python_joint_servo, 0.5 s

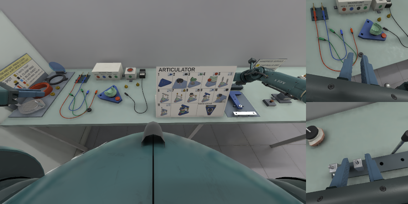R joints 73 57 -93 53 -77 26 -13, 655 -515 92, 71 2 -71, 2 -100 0, 34. L joints -40 62 56 113 -87 69 -26, 392 474 232, 64 -29 -71, -42 -91 0, 17. Torso joints 461. Base. Head 0 52. Camera 104 0 542, 61 0 -79, 0 -100 0
right.servo_j([1.271, 0.991, -1.627, 0.918, -1.345, 0.452, -0.219])
right.gripper.move(0.034)
left.servo_j([-0.698, 1.084, 0.976, 1.967, -1.511, 1.197, -0.459])
left.gripper.move(0.017)
torso.move(0.461)
base.move(0.000, 0.000, 0.000)
head.move(0.001, 0.908)

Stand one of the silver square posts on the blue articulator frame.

right.servo_j([1.242, 0.972, -1.612, 0.886, -1.321, 0.437, -0.254])
